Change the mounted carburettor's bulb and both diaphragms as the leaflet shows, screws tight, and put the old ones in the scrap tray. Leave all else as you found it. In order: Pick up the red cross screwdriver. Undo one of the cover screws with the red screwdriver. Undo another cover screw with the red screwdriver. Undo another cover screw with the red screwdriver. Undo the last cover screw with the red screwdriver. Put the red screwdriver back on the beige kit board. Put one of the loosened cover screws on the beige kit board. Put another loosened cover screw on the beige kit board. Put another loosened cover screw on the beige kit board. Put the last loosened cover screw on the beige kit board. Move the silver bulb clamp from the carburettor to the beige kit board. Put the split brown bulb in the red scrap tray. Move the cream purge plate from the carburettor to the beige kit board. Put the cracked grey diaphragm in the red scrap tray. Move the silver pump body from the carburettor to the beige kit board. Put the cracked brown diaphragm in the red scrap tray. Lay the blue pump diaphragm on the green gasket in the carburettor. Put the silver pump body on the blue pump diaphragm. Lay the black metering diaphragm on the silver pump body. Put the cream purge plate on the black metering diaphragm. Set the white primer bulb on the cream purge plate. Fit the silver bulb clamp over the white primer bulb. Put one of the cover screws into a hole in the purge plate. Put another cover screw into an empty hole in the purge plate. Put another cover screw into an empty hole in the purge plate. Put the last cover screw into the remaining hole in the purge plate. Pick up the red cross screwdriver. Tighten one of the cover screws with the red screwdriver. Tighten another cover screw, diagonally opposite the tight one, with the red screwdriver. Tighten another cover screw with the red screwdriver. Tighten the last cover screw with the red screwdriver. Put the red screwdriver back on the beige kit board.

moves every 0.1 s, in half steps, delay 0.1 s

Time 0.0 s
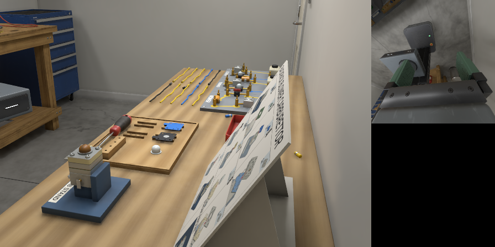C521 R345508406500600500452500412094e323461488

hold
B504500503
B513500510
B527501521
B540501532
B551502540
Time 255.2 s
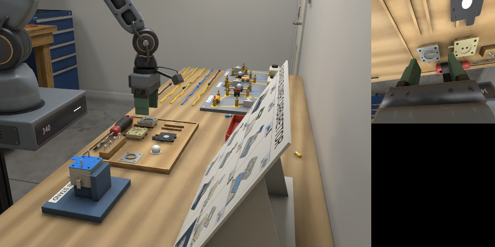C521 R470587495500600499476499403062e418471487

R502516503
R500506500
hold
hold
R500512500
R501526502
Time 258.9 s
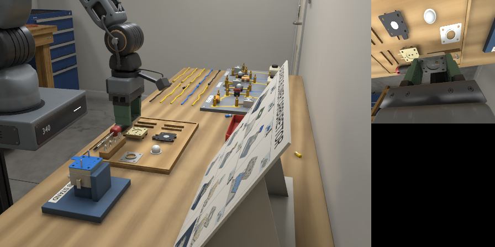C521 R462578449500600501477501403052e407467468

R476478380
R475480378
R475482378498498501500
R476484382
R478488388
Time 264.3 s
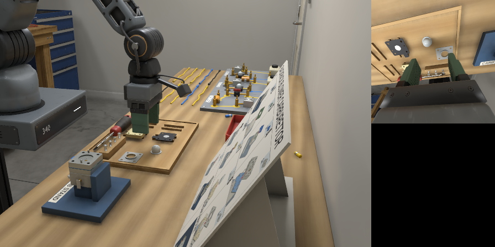C521 R478583454500600499477499403062e421473470

R542526583
R530526560502502499500
R517526532
R508526514
R502516503
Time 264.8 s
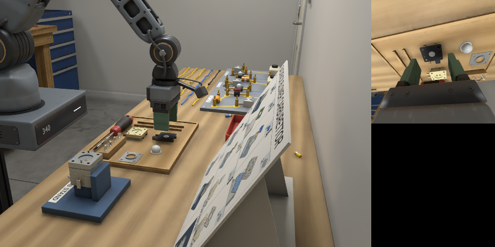C521 R486589470500600500477500403062e428478476

R500506500
hold
hold
R499512498
R499524498
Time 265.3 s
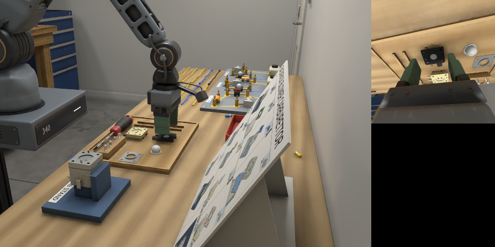C521 R486591470500600500477500403062e429479476

R499532498
R500528500
R500518500
R500506500
hold
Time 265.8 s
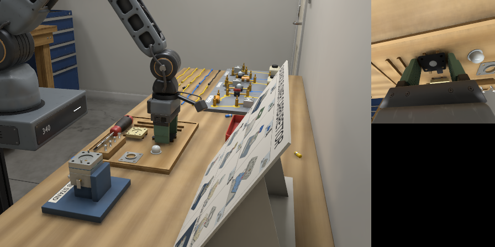C521 R486597470500600500477500403062e432482475

hold
R500500500500500500497
R500500500500500500496
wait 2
R500500500500500500497
hold
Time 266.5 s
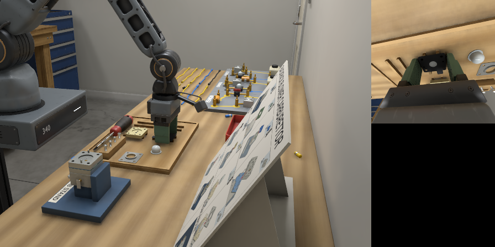C521 R485597470500600500477500403055e432482475

R500500500500500500497
hold
R500500500500500500497
hold
hold
R500500500500500500496
R500500500500500500509
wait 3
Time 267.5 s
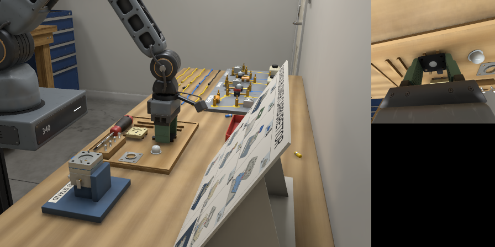C521 R485597470500600500477500403051e432482475

hold
hold
hold
R500484500
R499470498
R494454487
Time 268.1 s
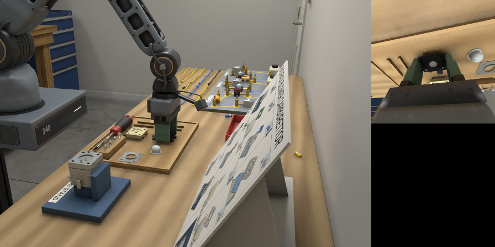C521 R485594470501600500477500403052e430480475

R485448469
R469452436
R453462406
R446466389
R444466385
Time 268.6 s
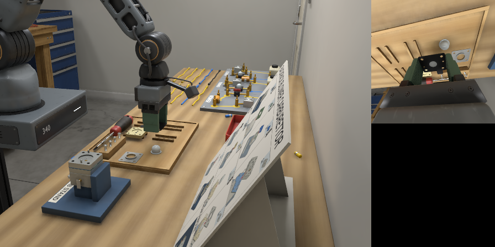C521 R477583452501600501477501403052e419473468

R443466384
R444468385
R443470381
R443472381
R444480385
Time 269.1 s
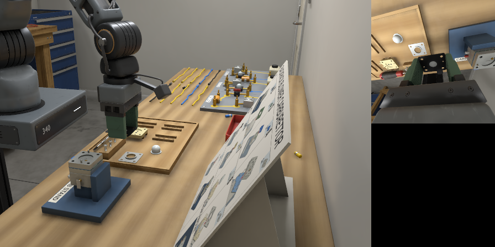C521 R462575421501600501477501403052e409470458

R446488389
R455496409
R466502431
R482510461
R493516483
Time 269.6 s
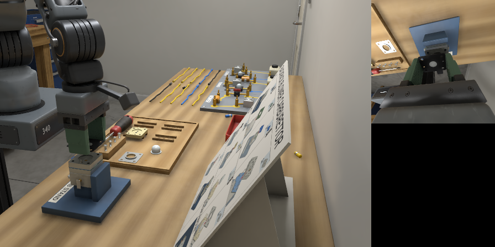C521 R452574400500600500477500403052e407472450

R499512496
hold
hold
R500500500
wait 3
R500506500
R500510500
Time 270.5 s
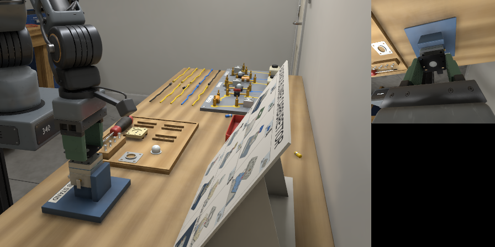C521 R452576399500600500477500403052e407473449

R500512500
R500512500
hold
hold
hold
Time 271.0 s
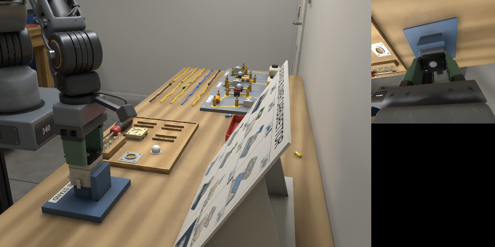C521 R452578399500600500477500403052e408474448

hold
R500500500500500500510
R500500500500500500509
hold
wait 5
R501488502
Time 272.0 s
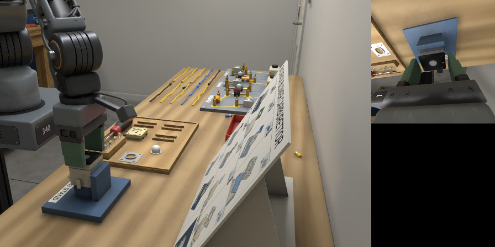C521 R452578399500600500477500403061e408474448

R502478506500504500500
R506476530500518500500
R511484558500534500500
R517494586500552500500
R519504607500564500500
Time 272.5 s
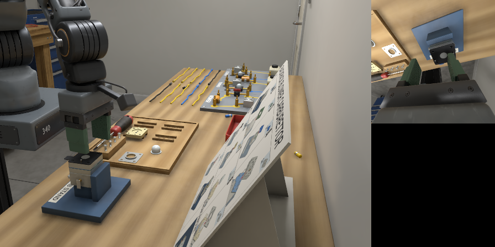C521 R454574411500600500455500411061e406470455

R520514615500570500500
R524520620502574499500
R524524620502576499500
R522524619502574499500
R522526619500574500500
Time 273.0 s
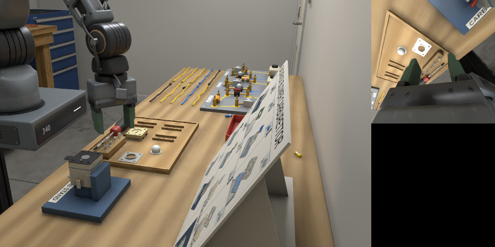C521 R460579442501600500410500457061e407467467

R522526619500572500500
R522526614502570499500
R520526608502566499500
R515524584503552500500
R511524558503536500500
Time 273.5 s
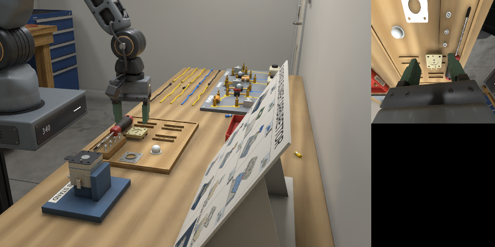C521 R464585470500600499401500514061e413468476

R506524530502520499500
R504524512
R501516504
hold
R500500500
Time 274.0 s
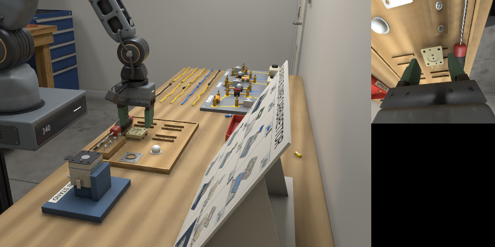C521 R465590474501600500403501523061e417470478

hold
R500502500500500500497
R500512500500500500496
R500524500
R502530499
R502528499
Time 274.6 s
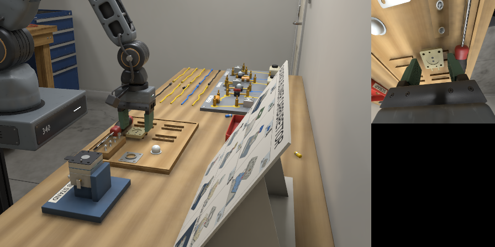C521 R465594474500600500403500523057e420472477

R500518500
hold
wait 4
R500500500500500500496
hold
hold
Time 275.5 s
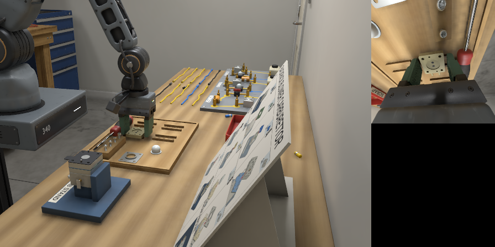C521 R465596474501600500403500523057e422473477

hold
R500500500500500500496
hold
R500500500500500500496
hold
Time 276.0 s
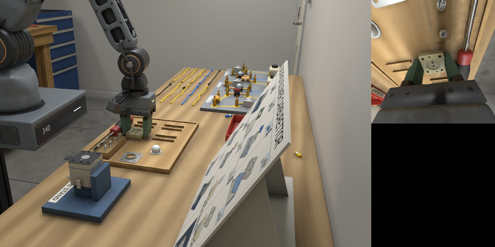C521 R465596474501600500403500523046e422473477

R500500500500500500496
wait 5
R500486500
R500470497
R498456487
R494448470
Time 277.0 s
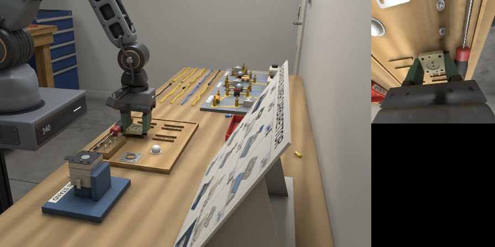C521 R465591473501600500403501523046e418471477

R488452435
R482462402
R478466381
R475466378
R476466375
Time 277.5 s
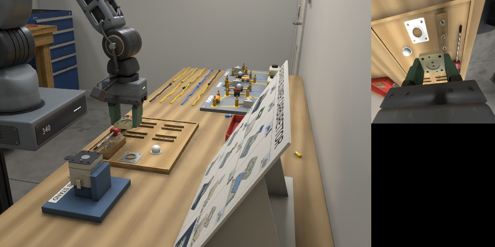C521 R461580448501600501403501523046e408467469

R477468374
R476470372
R477474374
R477480374
R478488381
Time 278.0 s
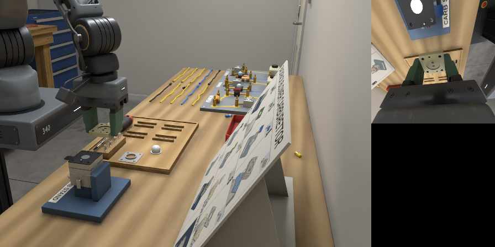C521 R455573416501600501403501523046e405469458

R481494403
R488502430
R494510460
R497516482
R499512496
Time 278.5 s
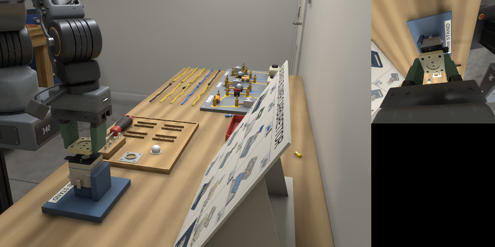C521 R452574400500600500403500523046e407472450

hold
hold
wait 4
R500506500
R500512500
R500516500
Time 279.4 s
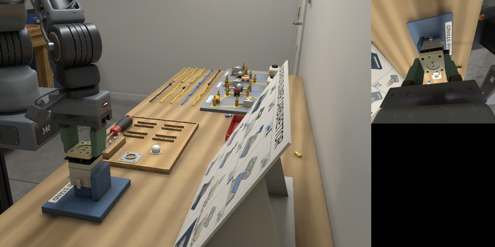C521 R452575400500600500403500523046e407473449

R500514500
hold
R500504500
hold
hold
R500500500500500500510
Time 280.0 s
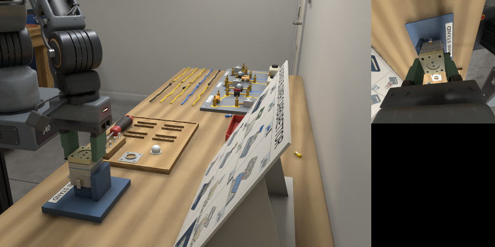C521 R452577400500600500403500523046e408474448

hold
hold
hold
hold
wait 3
R501486502500498500500
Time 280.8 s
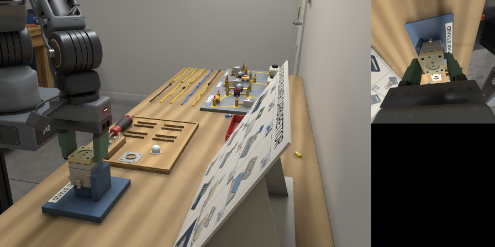C521 R452577400500600500403500523056e408474448

R505474507500492500500
R520474532500470500500
R539486563500442500500
R555500591500418500500
R562514605500406500500
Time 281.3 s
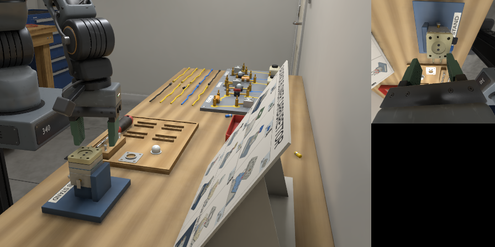C521 R459573412500600500401500485056e408471455

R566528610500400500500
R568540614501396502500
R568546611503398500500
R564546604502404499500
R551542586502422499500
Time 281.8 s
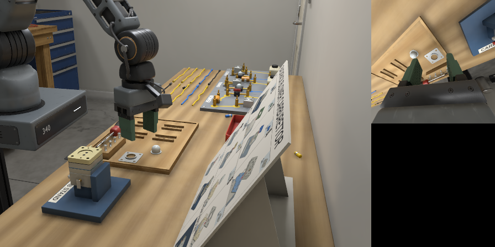C521 R476583441500600500451500413056e419474464

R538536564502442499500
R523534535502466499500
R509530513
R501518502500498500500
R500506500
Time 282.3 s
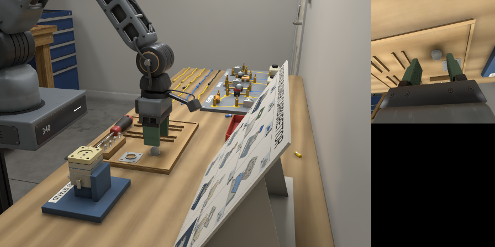C521 R481591450500600500477500403056e426478466

hold
hold
R498494490
R493488480
R489486474
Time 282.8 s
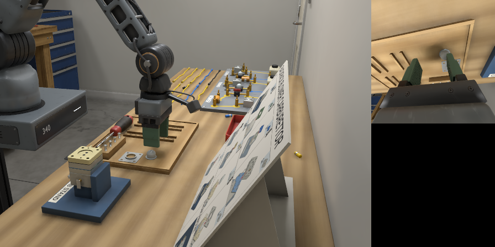C521 R480590448500600500477500403056e425478465

R489492474
R493506483
R497516492
hold
R499504498
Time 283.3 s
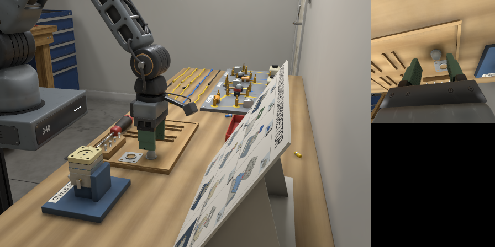C521 R479591444500600500477500403056e425478463

hold
hold
R499512496500500500496
R499524491
R499532491
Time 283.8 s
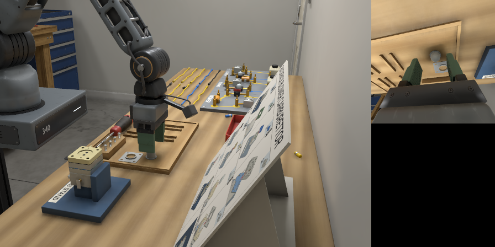C521 R479593443500600500477500403056e427479462

R499530496
R499518498500500500496
hold
R500500500499500498496
hold
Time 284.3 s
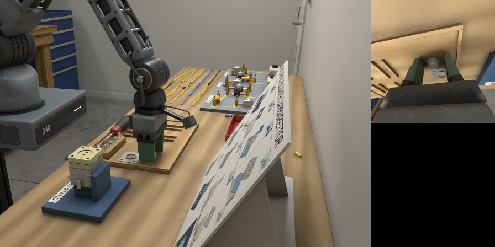C521 R478597442500600500477500403044e429481461

R500500500500500500496
hold
R500500500500500500496
hold
hold
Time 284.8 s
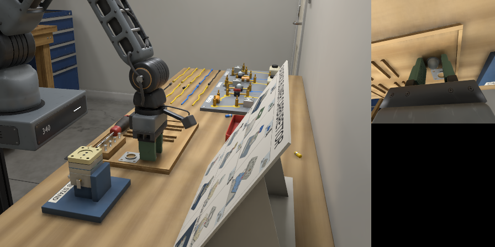C521 R478597442500600500477500403036e429481461

R500498500500500500497
hold
R500500500500500500497
hold
R500500500500500500497
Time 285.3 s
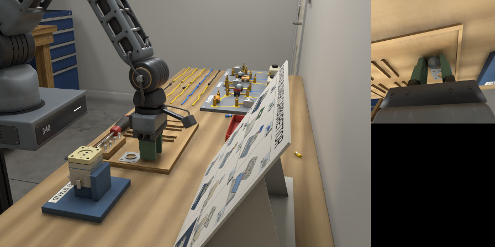C521 R478597442500600500477500403030e429481461

hold
R500500500500500500497
hold
R500500500500500500497
hold
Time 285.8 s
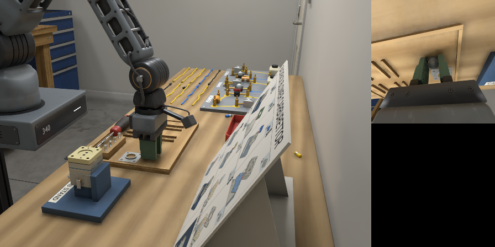C521 R478597442500600500477500403022e429481461

R500500500500500500497
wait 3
R500488500
R500474500
R497456495
R490446485
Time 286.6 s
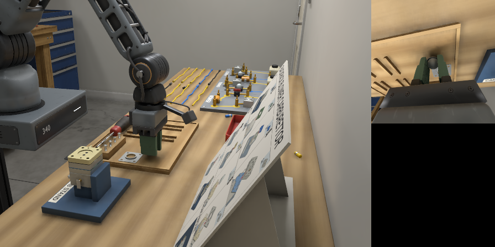C521 R478592442500600500477500403021e426479462

R477440460
R461440437
R449440421
R445442414
R444450410
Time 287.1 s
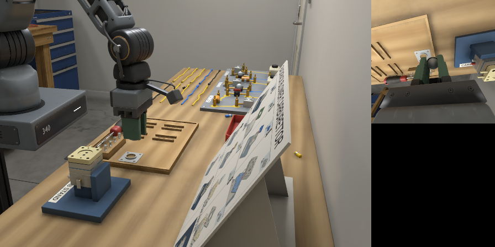C521 R468576426501600500477500403021e413472459

R443460408
R443472408
R446484413
R455496429
R468504451
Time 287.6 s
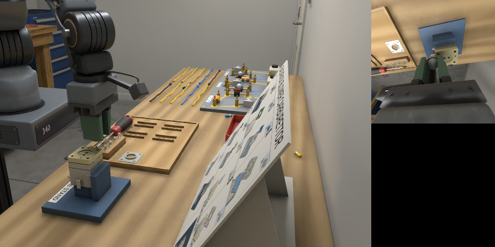C521 R454570403501600500477500403021e406471452

R484510474
R495514489
R498512497
hold
hold
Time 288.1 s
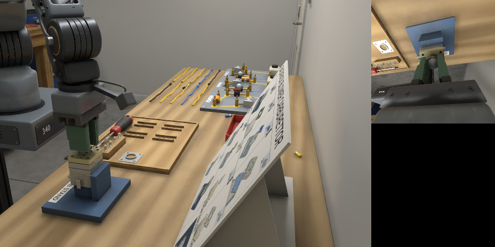C521 R452572399500600500477500403021e406472450

hold
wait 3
R500502500503500508500
R500504500504500517500
R500508500505500518500
R498510501503500515500
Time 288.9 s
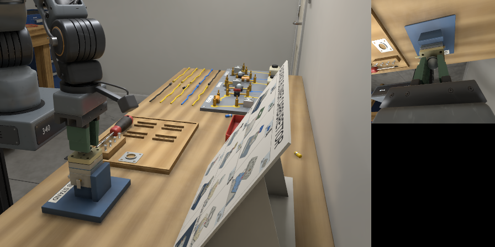C521 R452573400493600502477500403021e409474448

R500508500
R504504499
R504502499499500496500
R504502499499500491500
R502502499498500490500
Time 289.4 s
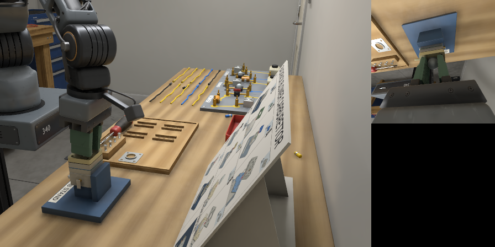C521 R452574400490599502477500403021e410475448

R500502500496500488500
R500502500496500488500
R499502498498500490500
R500500500498500494500
R500500500
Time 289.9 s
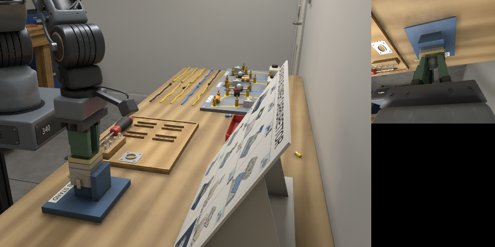C521 R452575399500600500477500403021e407473449

hold
hold
hold
R500500500500500500513
hold
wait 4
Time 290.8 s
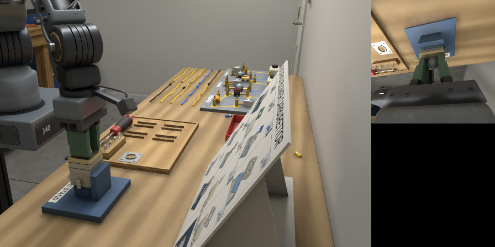C521 R452575399500600500477500403033e407473449

hold
hold
R500488500
R501474504
R507468520500500500503
R516472543
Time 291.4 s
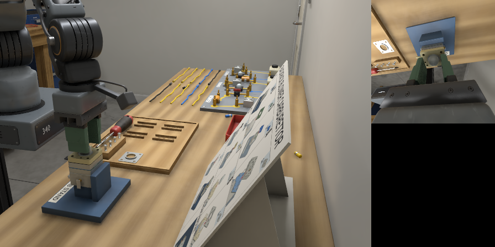C521 R453570401500600499477500403034e406471452

R526488575
R533506599
R537530608
R537548604502500499500
R534564596
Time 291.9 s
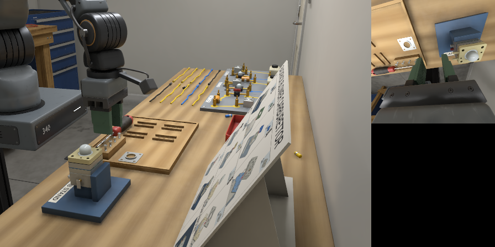C521 R461574425500600499477500403037e408469461

R529570587
R524564569
R517552549
R508540526
R502532510
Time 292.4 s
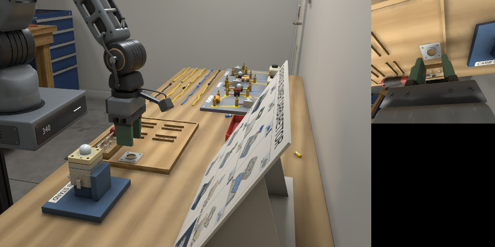C521 R466589441500600500477500403037e417473463

R501518502
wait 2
R500500500
R500502500
R500512500
R502524499
